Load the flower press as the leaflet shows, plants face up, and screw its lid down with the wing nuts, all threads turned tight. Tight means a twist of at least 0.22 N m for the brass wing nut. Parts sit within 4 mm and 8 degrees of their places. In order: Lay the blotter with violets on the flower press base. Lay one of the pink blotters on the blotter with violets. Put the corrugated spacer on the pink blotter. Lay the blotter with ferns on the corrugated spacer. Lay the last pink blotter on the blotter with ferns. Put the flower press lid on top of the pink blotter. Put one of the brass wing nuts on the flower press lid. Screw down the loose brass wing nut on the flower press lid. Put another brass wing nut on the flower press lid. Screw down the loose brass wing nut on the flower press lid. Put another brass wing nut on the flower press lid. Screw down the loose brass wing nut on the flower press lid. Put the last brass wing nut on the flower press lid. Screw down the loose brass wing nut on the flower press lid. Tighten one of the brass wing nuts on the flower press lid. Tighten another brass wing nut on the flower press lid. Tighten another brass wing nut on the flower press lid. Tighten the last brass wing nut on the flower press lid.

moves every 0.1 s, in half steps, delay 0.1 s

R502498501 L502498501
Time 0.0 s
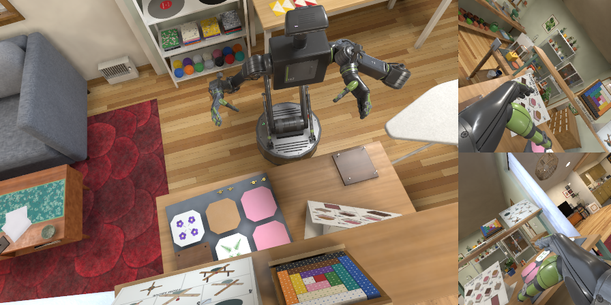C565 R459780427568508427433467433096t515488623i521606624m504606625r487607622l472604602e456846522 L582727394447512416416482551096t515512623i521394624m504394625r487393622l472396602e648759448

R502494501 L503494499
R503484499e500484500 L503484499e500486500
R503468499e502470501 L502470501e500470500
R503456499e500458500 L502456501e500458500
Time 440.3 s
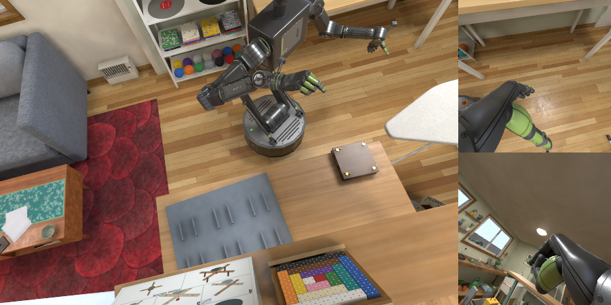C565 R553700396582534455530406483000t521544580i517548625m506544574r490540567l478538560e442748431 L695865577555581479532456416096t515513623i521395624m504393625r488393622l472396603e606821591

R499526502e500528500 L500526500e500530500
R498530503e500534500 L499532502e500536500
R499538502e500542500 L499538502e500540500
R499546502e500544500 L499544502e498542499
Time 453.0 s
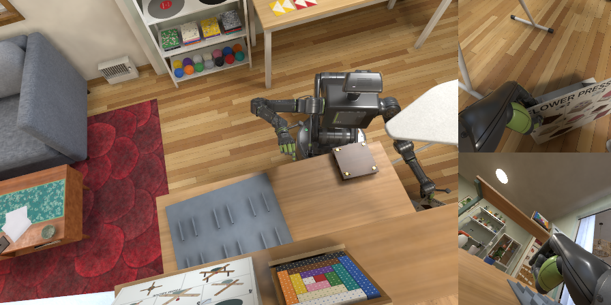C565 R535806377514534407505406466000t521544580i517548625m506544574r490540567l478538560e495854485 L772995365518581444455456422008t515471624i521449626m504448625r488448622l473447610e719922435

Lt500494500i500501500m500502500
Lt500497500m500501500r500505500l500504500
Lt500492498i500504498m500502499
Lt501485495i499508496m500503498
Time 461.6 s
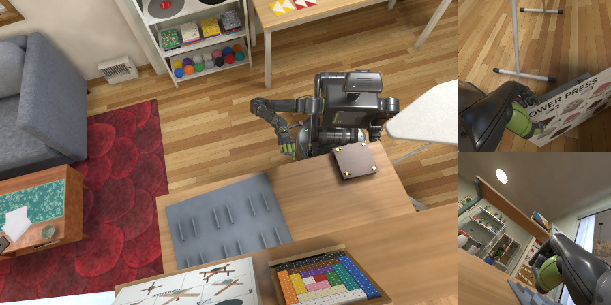C565 R534807377514534407505406466000t521544580i517548625m506544574r490540567l478538560e495854485 L703993398500584446439458434043t515482624i521425626m505425625r488424622l472422610e690938483

L559492458513496510500e533502438
L562496453513504510500
L563496451514508508500
L560498452514508508500
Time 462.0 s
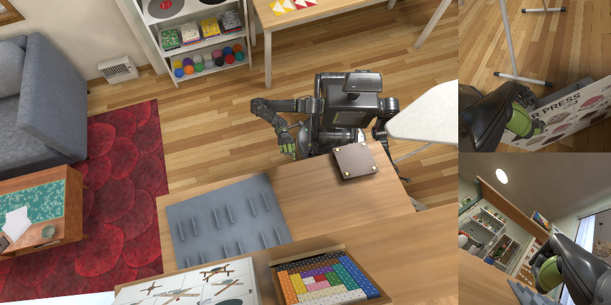C565 R535806377514534407505406466000t521544580i517548625m506544574r490540567l478538560e495854485 L716991390495589454443460429043t515482624i521425626m505425625r488424622l472422610e697938470

L553500456512506507500
L543502462510504506500t500496500i500504499m499504500r500504500l500503500
L531506470t500493499i500505499m499501500l500504500
L521510475t500496500i500503500m500503501l500503500
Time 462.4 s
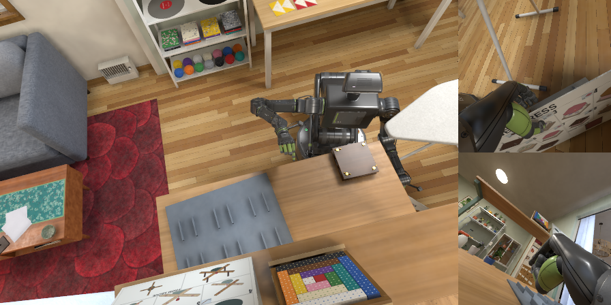C565 R535806377514534407505406466000t521544580i517548625m506544574r490540567l478538560e495854485 L726992381488592462442463428039t515481624i521427625m504427625r488426622l472423610e703936456

L516514479500500500500t500493499i500504500m500501500l500502500
L512514484t500501500i500499500m500499500
L506508490i500499500m500501500
Lt500503501
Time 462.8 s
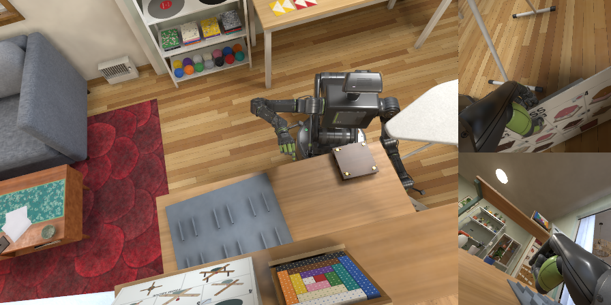C565 R535807377514534407505406466000t521544580i517548625m506544574r490540567l478538560e495854485 L729995377488592462442463428034t515477624i521429625m504427625r488428622l472426610e705934450

hold
Lt500496500i500505500m500505500r500505500l500504500
Lt500495500m500505500
Lt500495500i500505500m500505500r500506500l500504500
Lt500496500i500505500m500505500r500505500l500505500
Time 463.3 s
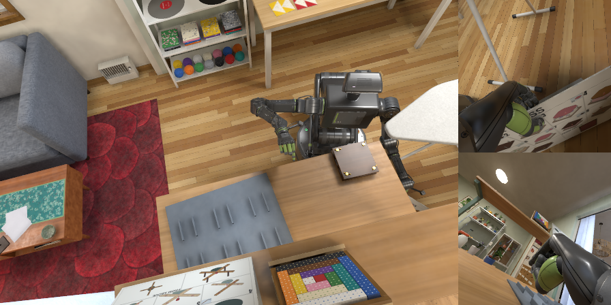C565 R535807377514534407505406466000t521544580i517548625m506544574r490540567l478538560e495854485 L729995377488592462442463428028t515475624i521432625m504432625r488432622l472429610e705934450

Lt500496500i500505500m500505500r500505500l500505500
Lt500501500i500505500m500505500r500506500l500506500
Lt500501500i500505500m500505500r500506500l500506500
Li500505500m500505500r500506500l501506500
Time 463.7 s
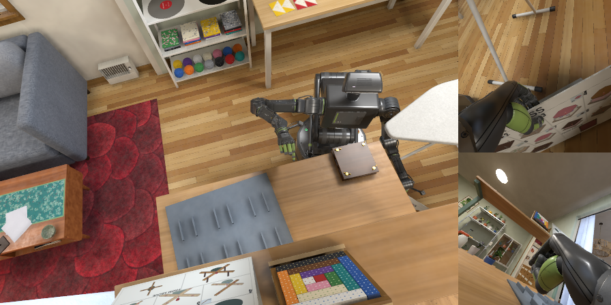C565 R535807377514534407505406466000t521544580i517548625m506544574r490540567l478538560e495854485 L729995377488592462442463428020t515473625i521438625m504438625r488438622l472435610e705934450

Li500506500m500505500r500506500l501506500
Li500506500m500505500r500506500l500506500
Li500506500m500505500r500506500l500506500
Li500505500m500506500
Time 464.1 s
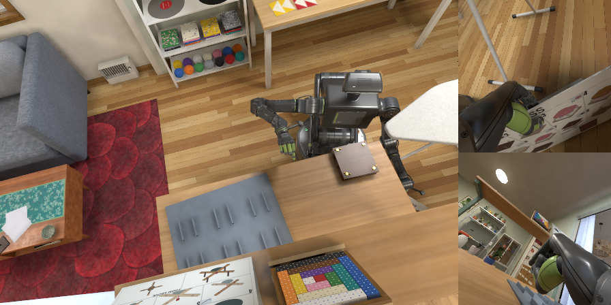C565 R535807377514534407505406466000t521544580i517548625m506544574r490540567l478538560e495854485 L729995377488592462442463428015t515474625i521444626m504444626r488445622l472442610e705934450

Lt500491499i500503499m500502499l500503499
Lt501482496i500507497m500503498
Lt502475492i499511495m500504497r500504500l500505500
Lt502477492m500505498
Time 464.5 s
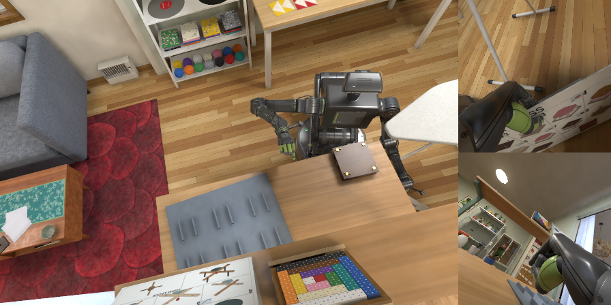C565 R535807377514534407505406466000t521544580i517548625m506544574r490540567l478538560e495854485 L729994377488592462442463428004t515469624i521451625m504449625r488449622l472447609e705934450

Li499510496
Lt502481493i499511495r501505498l501502499
hold
hold
L498494496
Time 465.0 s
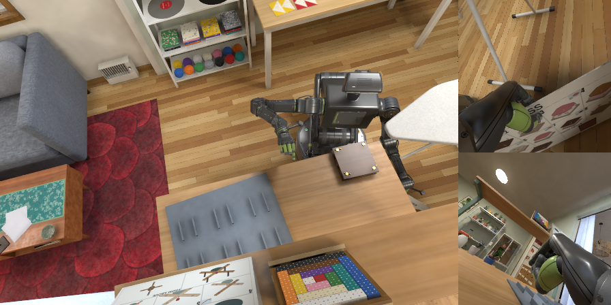C565 R534807377514534407505406466000t521544580i517548625m506544574r490540567l478538560e495854485 L729994376488592462442462428000t515465623i519452624m504451624r488452622l472451609e705934450

L493484492502502501500r500503498
L490470485500504500500
L489462482500504500500e507494488
L487454483500504500500
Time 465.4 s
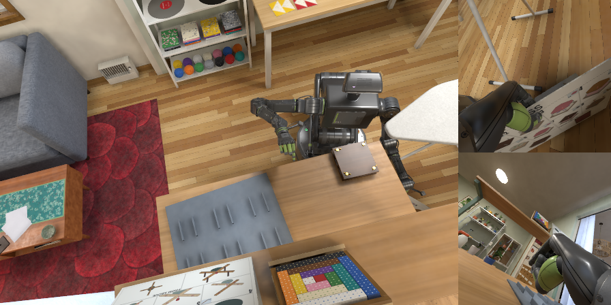C565 R535807377514534407505406466000t521544580i517548625m506544574r490540567l478538560e495854485 L727989374487592463440463429000t515464623i519452624m504451624r487452622l472452609e705933448

L487452486500506500500
L490456494499510502500
L494464503499514502500
L496468514502520501500
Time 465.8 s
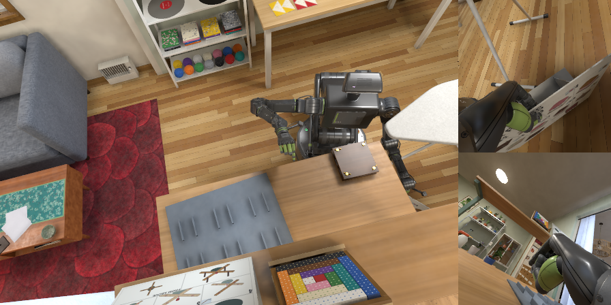C565 R535807377514534407505406466000t521544580i517548625m506544574r490540567l478538560e495854485 L724981373485592463436463433000t515464623i519451624m504451624r487454621l472452609e705933447

L497470521502524501500
L497470529500526500500t501480492i501514494m501504498r500501500
L498472531500526500500
L499474530500524500500
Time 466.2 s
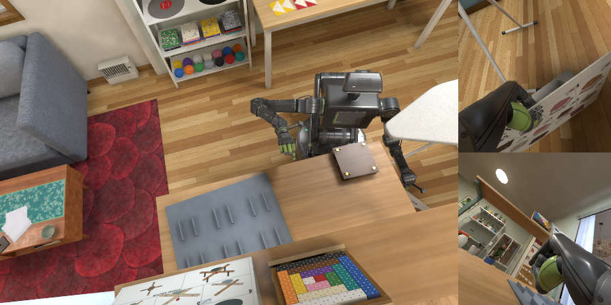C565 R535807377514534407505406466000t521544580i517548625m506544574r490540567l478538560e495854485 L724975378479592467425463445000t515464623i519451625m504452624r487453622l472452609e709933453

L498476524500522500500
L500480521500518500500
L499484518500516500500
L499486513502512501500e518494517
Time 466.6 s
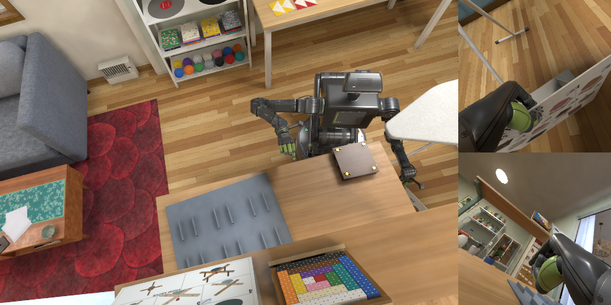C565 R535806377514534407505406466000t521544580i517548625m506544574r490540567l478538560e495854485 L723971383474592471418463457000t515464623i519452625m505452624r487453622l472452609e713933460

L500488512502508501500
hold
L502498501499502502500
hold
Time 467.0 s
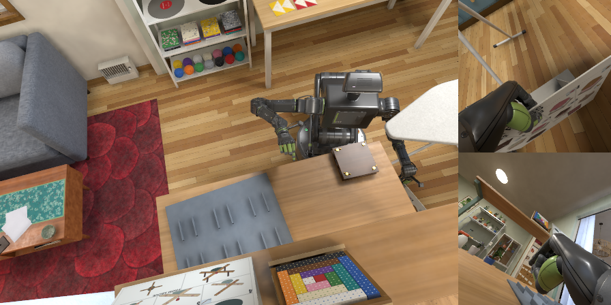C565 R535806377514534407505406466000t521544580i517548625m506544574r490540567l478538560e495854485 L723969385472592472415463462000t515464623i519451625m505452624r487453622l472452609e716932463

hold
hold
B497495503
B492487508
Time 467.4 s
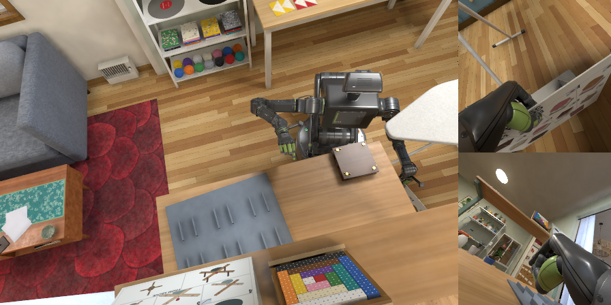C565 R535806377514534407505406466000t521544580i517548625m506544574r490540567l478538560e495854485 L723969385472592472416462462000t515464623i519452625m505452624r487453622l472452609e716932463

B487477514
B483468518
B478460523
B474454527
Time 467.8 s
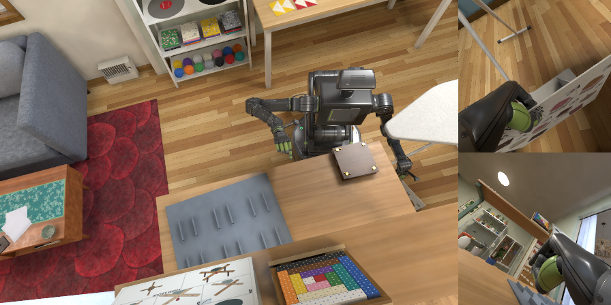C565 R530806380518534408507406466000t521544580i517548625m506544574r490540567l478538560e487854486 L717969396473592471417462458000t515464623i519452625m505452624r487453622l472452609e708932472

B471448531
B470444533
B469441535
B468441535
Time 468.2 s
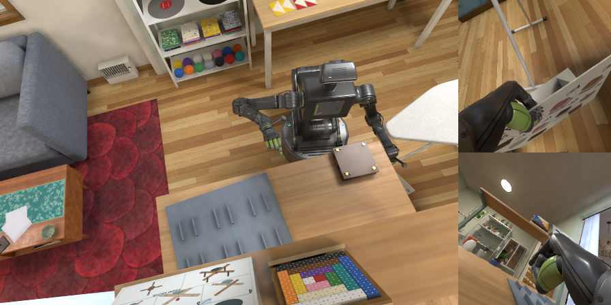C565 R517806386528534410510406467000t521544580i517548625m506544574r490540567l478538560e461854487 L702969423476592468422462450000t515464623i519452625m505452624r487453622l472452609e682932499

Lt500480493i501515494m500504499 B468442535
B469443534
B472447531
B474452528
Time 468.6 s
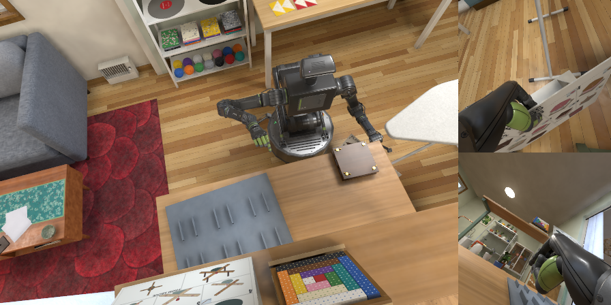C565 R505806391536534413513406469000t521544580i517548625m506544574r490540567l478538560e444854486 L686969444479592466427462443000t514465624i519452625m504452624r487453622l472452609e664932515

B477458525
B481467520
B486475515
B491484510
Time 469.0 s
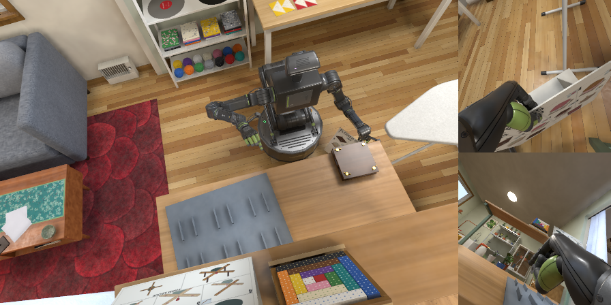C565 R496807393542534416515406469000t521544580i517548625m506544574r490540567l478538560e427854484 L673969459482592465431462438000t514465624i519453624m504452624r487453622l472452609e644932529

Lt501478491i501513494m500503498 B496493505
B499495504
B498489509
Li502515493 B495478517
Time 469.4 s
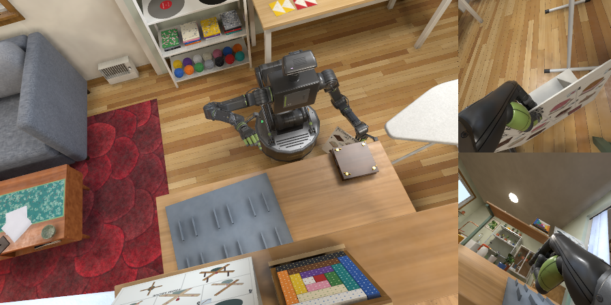C565 R496806393544534417516406470000t521544580i517548625m506544574r490540567l478538560e423854483 L671969462482592464433462436000t514465624i517452625m504452624r487453622l472452609e639932533

B493468524
B491460531
Lt501479492i501513494 B490453537
B489446543
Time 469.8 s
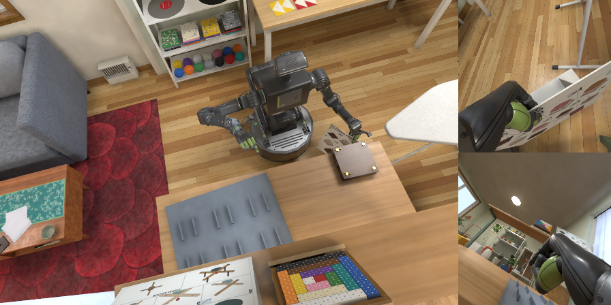C565 R491806388550534421518406471000t521544580i517548625m506544574r490540567l478538560e413855474 L660969471485592463438462431000t514465624i519452625m504452624r487453622l472452609e625932539

B489440547
L498496499t502479492i502515493 B489437550
B488433553
B487432554
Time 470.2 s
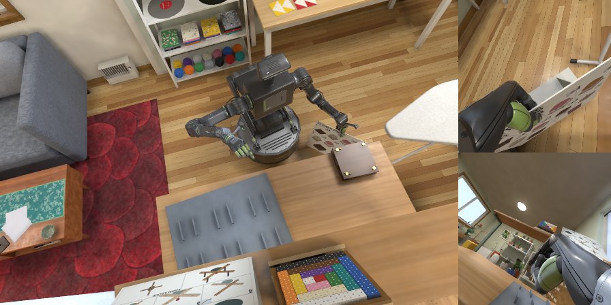C565 R485806380561534429522406474000t521544580i517548625m506544574r490540567l478538560e396854454 L641969486491592461448462423000t514465624i518452625m504452624r487453622l472452609e597932548

Lt501479492i500513494r501501499 B487432553
B488434552
Li499511495m500503499 B489436550
Li496505498 B489440548
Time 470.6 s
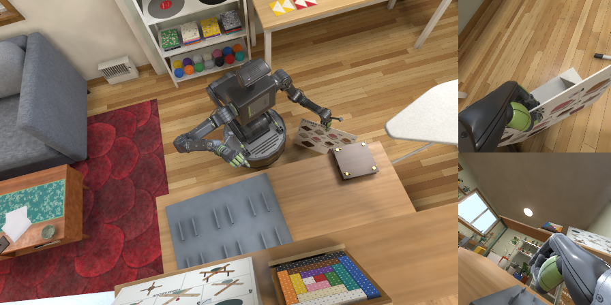C565 R479806369572534439526406478000t521544580i517548625m506544574r490540567l478538560e380854429 L616969499497592460461462416000t515466624i525454624m504452624r487452622l472452609e564932553

B489445544
Li497508497 B490452539
Lt501478492i498514494m501506498 B492459533
Li498516493r500501500 B493468526
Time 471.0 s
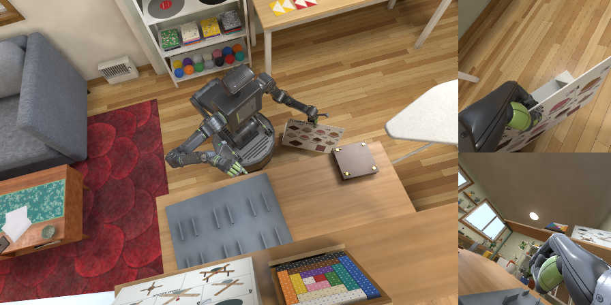C565 R476807360579534449528406481000t521544580i517548625m506544574r490540567l478538560e370854405 L596969507502592460472462412000t515464624i522451625m503452625r488453622l472452609e535932553

Li498517493 B495476519
L502500501500500500500t503477492i501518492m501506497 B497485511
Lt503476491i500516493
Li498511496
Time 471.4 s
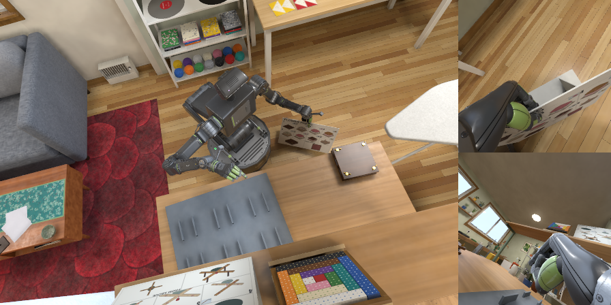C565 R476807357581534453529406483000t521544580i517548625m506544574r490540567l478538560e367854394 L587969509504592461477463410000t513466625i521454624m504452625r487452623l472452609e523932552

hold
hold
Lt504476491i499515493m501507496
hold
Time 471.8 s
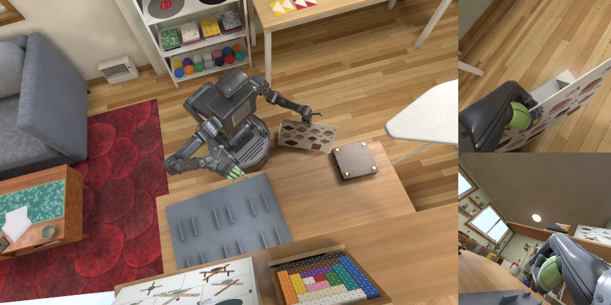C565 R476806357581534453529406483000t521544580i517548625m506544574r490540567l478538560e367854394 L588969509504592461477463410000t514464625i520451625m503452626r487453622l472452609e523932552

hold
Lt502477491i497514494
R502496501 L500494500
R502490501e500490500 L500488500i497512495e500490500
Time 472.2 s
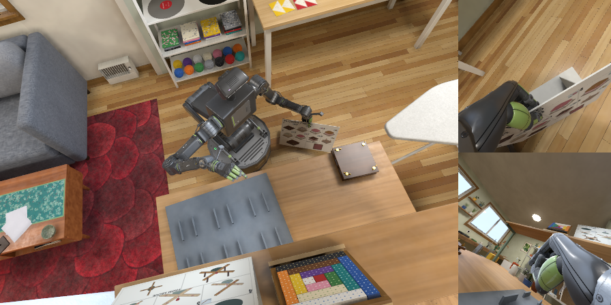C565 R476806357581534453529406483000t521544580i517548625m506544574r490540567l478538560e367854394 L588969509504592461477463410000t515465625i523452625m503452626r487452623l472452609e523932552

R501482498e500482500 L502482501e500480500
R501476498e500476500 L502476501t502476490i495508496e500474500
R501470498e500472500 L500470500e500470500
R502464501e500464500 L500464500e500464500
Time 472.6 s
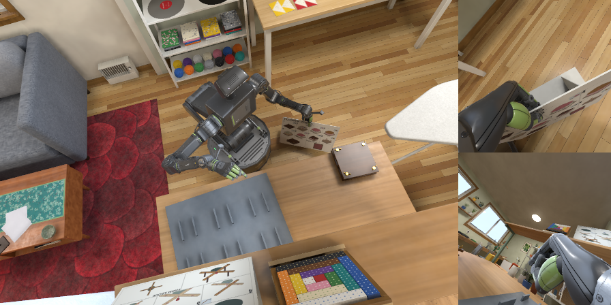C565 R476801357581534453529406483000t521544580i517548625m506544574r490540567l478538560e367849394 L588964509504592461477463410000t514464625i522451625m503451626r487451623l472452609e523927552

R502458501e500458500 L500458500t503477491i497514494m501508496e500460500
R500452500e500456500 L500452500i498517492m501508495e502458501
R501448498e503454499 L500446500t503479492r501503498e504458500
R503450499e503454499 L502448501t503478491i497515493m502506496e503458499
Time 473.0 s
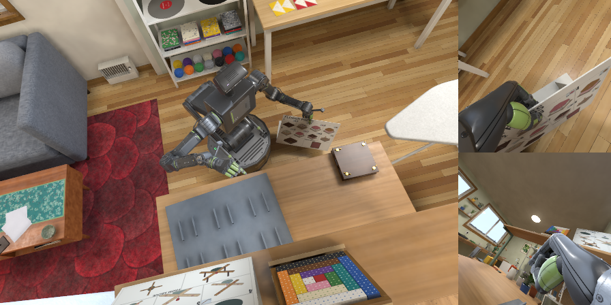C565 R476793357581534453529406483000t521544580i517548625m506544574r490540567l478538560e367842394 L588955509504592461477463410000t515464625i522451625m503452625r488453622l472452609e523920552

R502456501e500458500 L502456501e501458498
R500458500e500460500 L500458500e500458500
R500458500e500460500 L500456500t503477491i500517492m501507496r499500500e500458500
R501458498e500458500 L500456500e500458500
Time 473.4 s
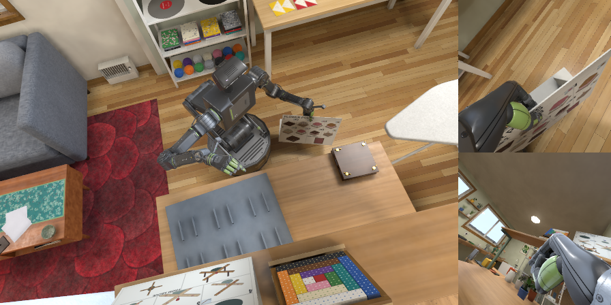C565 R476783357581534453529406483000t521544580i517548625m506544574r490540567l478538560e367833394 L588945509504592461477463410000t515464624i518451625m504453625r488455621l472452609e523911552

R500456500e500458500 L500456500e500458500
R500458500e500460500 L500458500i498515493m500508496e500458500
R503460499e500458500 L500456500e500458500
R503456499e500456500 L500456500i498513494m501508496r501502499e502458501
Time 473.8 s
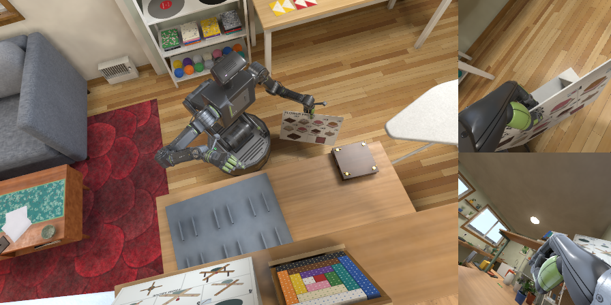C565 R476773357581534453530406483000t521544580i517548625m506544574r490540567l478538560e367822394 L588935509504592461477463410000t515465625i522452625m502453625r487453622l472452609e523900552

R500456500e500458500 L500456500i497513494m502506497e502458501
R500458500e500460500 L502458501i498514494e500458500
R502460501e500460500 L502458501i500516493m501507496r501502499e500458500
R502458501e500458500 L500456500i497515493e501458498
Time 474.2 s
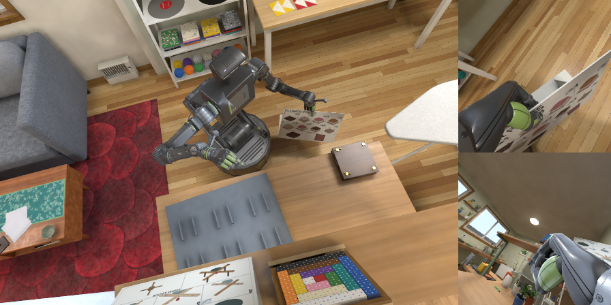C565 R476765357581534453529406483000t521544580i517548625m506544574r490540567l478538560e367815394 L588927509504592461477463410000t516465625i523452625m503453625r488454621l472452609e523893552

R500456500e500458500 L500456500e500458500
R500456500e500458500 L500458500e500458500
R501460498e500460500 L500460500e500458500
R502456501e500458500 L500456500e501458498
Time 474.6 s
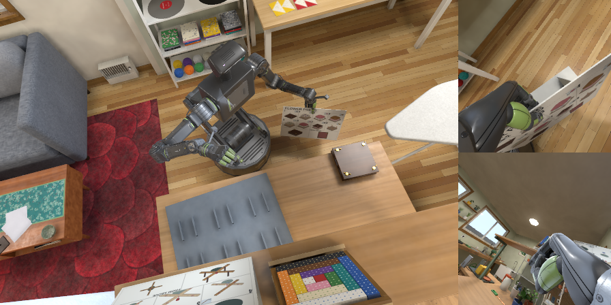C565 R476756357581534453529406483000t521544580i517548625m506544574r490540567l478538560e367806394 L588918509504592461477463410000t516465625i522452625m503453625r488454621l472452609e523884552

R502456501e500458500 L502454501e501458498
R502458501e500458500 L502456501t501476490r499500500e500458500
R500458500e500458500 L500456500e502458501
R500458500e500460500 L500456500e502458501
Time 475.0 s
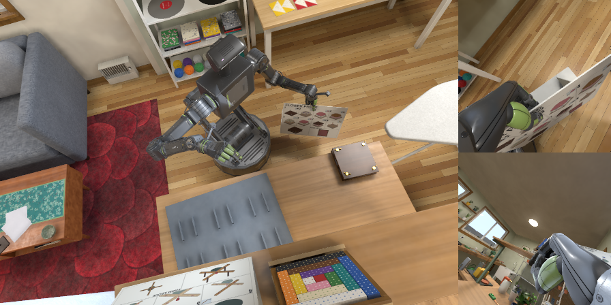C565 R476747357581534453530406483000t521544580i517548625m506544574r490540567l478538560e367796394 L588909509504592461477463410000t516465625i522452625m503453625r488454621l472452609e523875552

R500460500e500460500 L500458500r501502500e500460500
R500460500e500460500 L500458500e500460500
R500458500e500460500 L500460500e500460500
R502458501e500458500 L502458501e500458500
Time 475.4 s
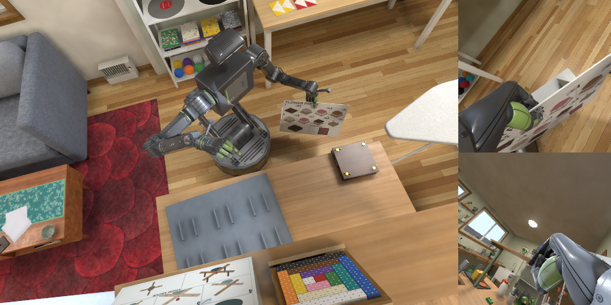C565 R476738357581534453529406483000t521544580i517548625m506544574r490540567l478538560e367788394 L588900509504592461477463410000t516465625i522452625m503453625r488454621l472452609e523866552

R502456501e500458500 L502456501e500458500
R502456501e500458500 L500454500e500458500
R500460500e500460500 L500458500e500458500
R500458500e500458500 L500458500e500458500
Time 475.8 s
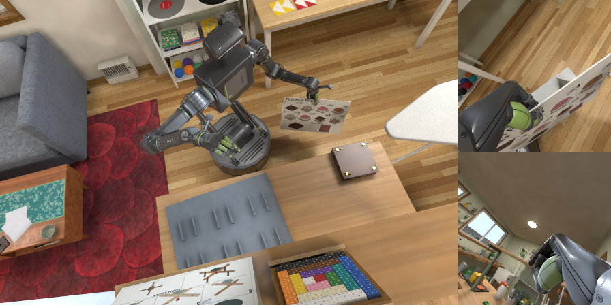C565 R476728357581534453529406483000t521544580i517548625m506544574r490540567l478538560e367777394 L588890509504592461477463410000t516465625i522452625m503453625r488454622l472452609e523855552

R500456500e500458500 L499456502e500458500
R499454502e500456500 L500452500e500458500
R499456502e500456500 L502454501e500458500
R501456503e500458500 L502456501e500458500
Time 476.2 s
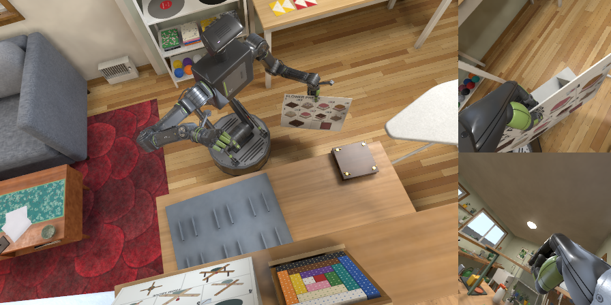C565 R476719357581534453529406483000t521544580i517548625m506544574r490540567l478538560e367767394 L588881509504592461477463410000t516465625i522452625m503453625r488454622l472452609e523846552

R502458501e500458500 L499456502e500458500
R500458500e500460500 L499458502e499458502
R499462502e499462502 L500462500e499458502
R499470502e496466502 L500470500t500476490i497515493m502508495r500501499e497460501
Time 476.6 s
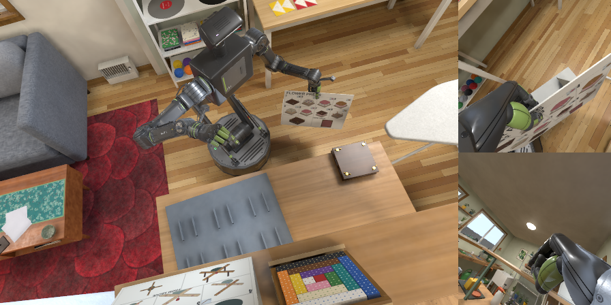C565 R476711357581534453529406483000t521544580i517548625m506544574r490540567l478538560e367760394 L588874509504592461477463410000t516465625i522452625m503453625r488454622l472452609e523839552

R499474502e497474501 L500474500e497470501
R501484503e500484500 L499482502e500482500
R501490503 L499490502
L501494503
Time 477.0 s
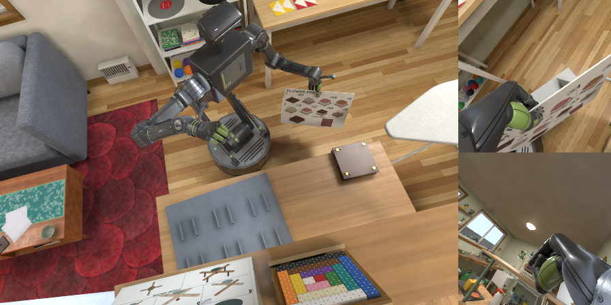C565 R476707357581534453530406482000t521544580i517548625m506544574r490540567l478538560e367755394 L588869509504592461477463410000t516465625i522452625m505453625r488454621l472452609e522832552

hold
hold
hold
L501486498500502500500
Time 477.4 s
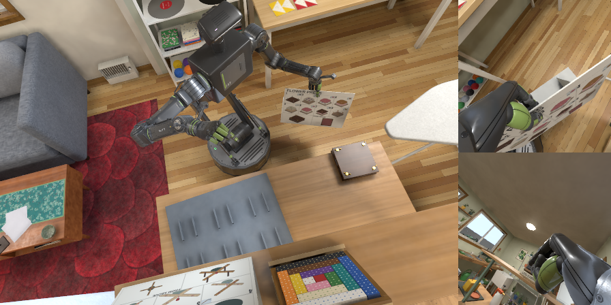C565 R476707357581534453530406483000t521544580i517548625m506544574r490540567l478538560e367755394 L588869509504592461477463410000t516465625i522452625m505453625r488454621l472452609e523832552

L505476496501504498500
L508468493503506499500
L510462490503508499500
L514452487503510499500
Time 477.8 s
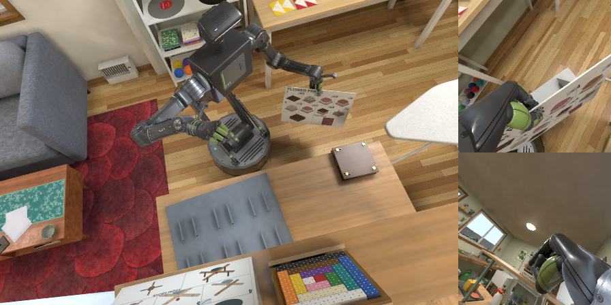C565 R476707357581534453529406483000t521544580i517548625m506544574r490540567l478538560e367755394 L589865508503592462473464411000t516465625i522452625m505453625r488454621l472452609e525832552

L516444484504512498500e557466514
L518436480505514499500e595428552
L519430483505514499500e610404558
L519424483505514499500e603398541
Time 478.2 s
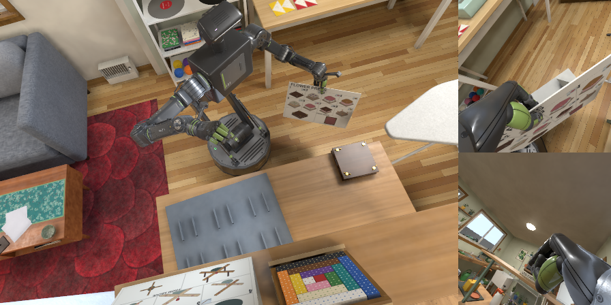C565 R476707357581534453529406483000t521544580i517548625m506544574r490540567l478538560e367754394 L593853504501594465464468412000t516465625i522452625m505453625r488454621l472452609e537824555

R499498502 L521418480506516497500e591396522
L522414478506518497500e579398506
L522412478506518497500e567402499
L522412478506518497500e556410491
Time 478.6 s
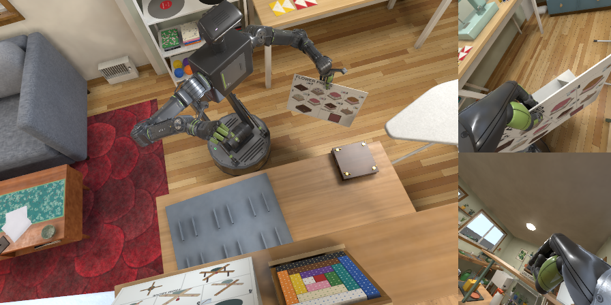C565 R476707357581534453530406483000t521544580i517548625m506544574r490540567l478538560e367755394 L598834498500596471451475416000t516465625i522452625m505453625r488454621l472452609e560797561

L522412478506516497500e546414487
L519412479505516496500e538416485
L517410478505518496500e532418484
L516408477505520496500e527422481
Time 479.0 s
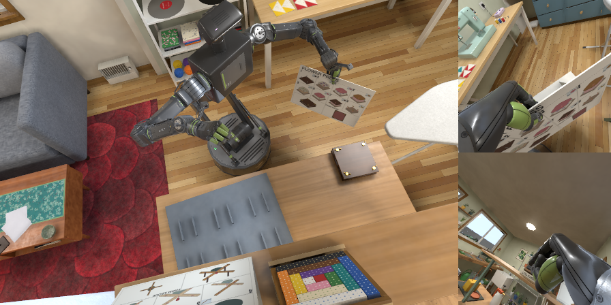C565 R476707357581534453530406483000t521544580i517548625m506544574r490540567l478538560e367754394 L603816493499597476440480422000t516465625i522452625m505453625r488454621l472452609e569779557

L511410476506518494500e522424482
L508416477504520493500e515438481
L506426481503524495500e509452489
L506436482502530497500e505458496
